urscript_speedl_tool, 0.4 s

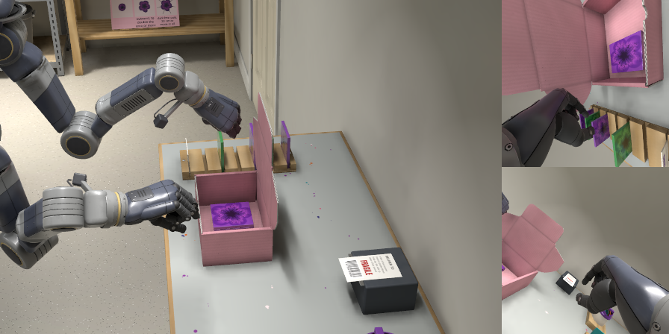R -118 788 1091, 57 79 24, 73 -62 30, 9, tips 15 29 124, 15 63 125, 6 44 75, -10 40 66, -22 39 60. L -63 868 1575, 15 73 66, -84 -26 47, 10, tips 14 -29 125, 15 -64 125, 6 -44 74, -10 -40 66, -21 -39 59. Base. Camera 1041, 0 53 85, 100 0 0

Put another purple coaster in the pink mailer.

speedl(in_tool([0.000, 0.000, 0.000, 0.00, 0.00, 0.00]), a=5) # right
rq_move(230) # right
set_thumb([0.000, 0.000, 0.000]) # right
set_index([0.000, 0.000, 0.000]) # right
set_middle([0.000, 0.000, 0.000]) # right
set_ring([0.000, 0.000, 0.000]) # right
set_little([0.000, 0.000, 0.000]) # right
speedl(in_tool([-0.141, 0.035, 0.118, -0.19, 0.33, -0.91]), a=5) # left
rq_move(229) # left
set_thumb([0.000, 0.000, 0.000]) # left
set_index([0.000, 0.000, 0.000]) # left
set_middle([0.000, 0.000, 0.000]) # left
set_ring([0.000, 0.000, 0.000]) # left
set_little([0.000, 0.000, 0.000]) # left
set_base([0.000, 0.000, 0.000])
